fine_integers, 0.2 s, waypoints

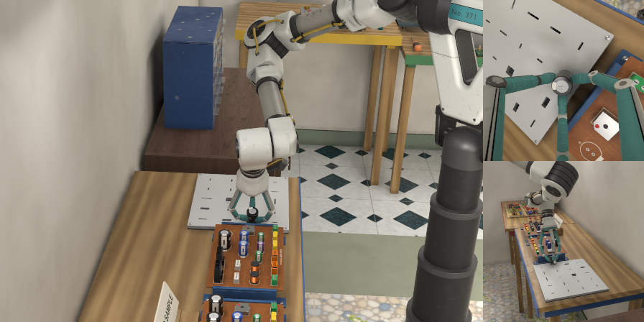R 287 -409 29, -32 -32 -89, 63 63 -45, 22, tips 0 -18 198, 14 11 199, -15 6 199. Base. Camera 1445 791 1033, -61 -65 -45, -74 67 2
28737,-40946,2919,-11015,-26720,6362,2178,0,-1837,19788,1370,1087,19868,-1475,624,19888,0,0,0

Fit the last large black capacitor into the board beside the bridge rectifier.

28544,-40999,3628,-11368,-27545,4606,5319,0,2121,17932,-3329,-1905,16874,3427,-1968,16792,20,5,5
